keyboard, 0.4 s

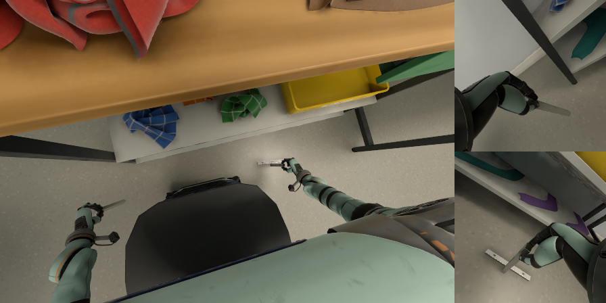R 398 846 9, -21 98 -1, -5 0 100, 3, tips 14 28 104, 14 50 105, 5 38 53. L -349 676 -149, 0 100 0, 54 0 -84, 2, tips 12 -33 103, 17 -45 104, 3 -51 106. Base. Head -15 55. Camera 1011, 13 99 9, 99 -13 0

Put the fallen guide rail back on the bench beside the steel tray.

R> d6 w1 x3 L> x2
